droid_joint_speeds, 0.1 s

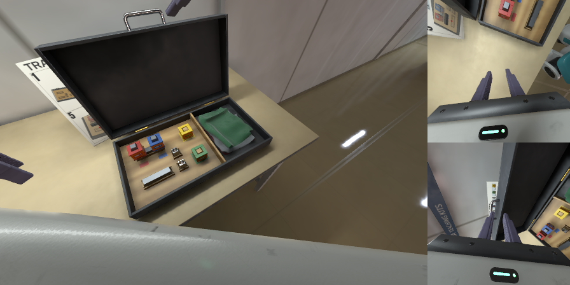R joints 111 7 -84 62 -68 54 -80, 596 158 1186, 35 73 -59, -51 -38 -77, 26. L joints 107 107 -76 132 107 -115 2, 226 432 990, 0 0 -100, -45 -89 0, 40. Torso joints 308. Base. Head 6 54. Camera 143 7 1266, 58 6 -81, 10 -100 0

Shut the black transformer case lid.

[-0.03, -0.30, 0.03, -0.34, -0.04, -0.12, -0.14, 0.80, -0.51, 0.57, 0.37, -0.22, -0.10, 0.11, -0.68, 0.69, -0.019, 0.000, 0.000, 0.00, 0.00, 0.00]
